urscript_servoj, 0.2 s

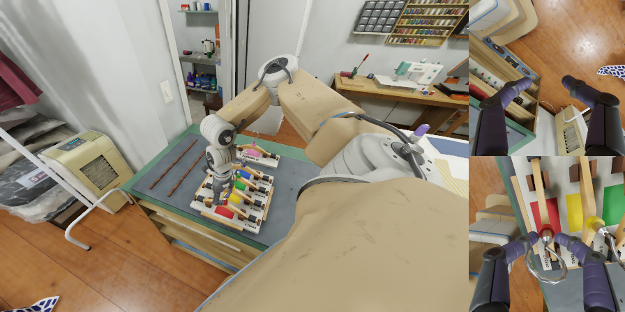R joints 102 40 -124 120 -63 -6 -110, 317 -282 118, 0 0 -100, 11 -99 0, 21, tips 0 -19 146, 0 19 147. L joints 111 34 -110 109 -77 14 51, 375 249 228, -1 0 -100, 39 92 0, 41, tips 0 29 146, 0 -29 146. Torso joints 633. Base. Head -48 43. Camera 72 -62 648, 49 -55 -68, -75 -67 0
servoj([1.7732, 0.6932, -2.1654, 2.0963, -1.0919, -0.0976, -1.9207]) # right
rq_move(212) # right
set_thumb([0.000, -0.019, 0.146]) # right
set_index([0.000, 0.019, 0.147]) # right
servoj([1.9390, 0.5849, -1.9154, 1.9005, -1.3464, 0.2426, 0.8842]) # left
rq_move(172) # left
set_thumb([0.000, 0.029, 0.146]) # left
set_index([0.000, -0.029, 0.146]) # left
set_torso([0.633])
set_base([0.000, 0.000, 0.0000])
set_head([-0.8420, 0.7488])

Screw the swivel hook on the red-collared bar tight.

servoj([1.7731, 0.6915, -2.1655, 2.0937, -1.0909, -0.0973, -1.9327]) # right
set_base([0.000, 0.000, -0.0004])
